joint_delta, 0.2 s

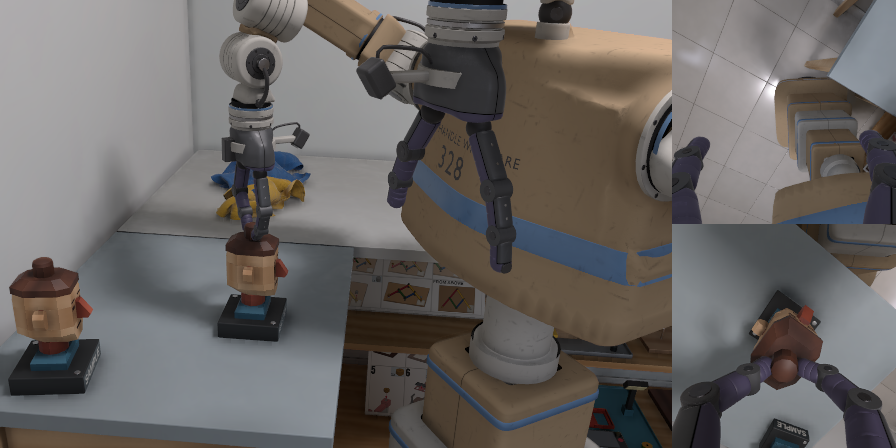R joints 129 32 -113 127 -70 23 90, 322 -226 942, 0 0 -100, -3 100 0, 16, tips 0 -16 146, 0 17 146. L joints 146 24 -99 112 -84 50 -92, 298 178 1098, 0 0 -100, 0 -100 0, 126, tips 0 75 146, 0 -74 147. Torso joints 437. Base. Camera 623 589 1299, -44 -82 -37, -89 46 4

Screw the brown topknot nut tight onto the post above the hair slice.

R500500501500500502508485t500526487i500464480 B500500500
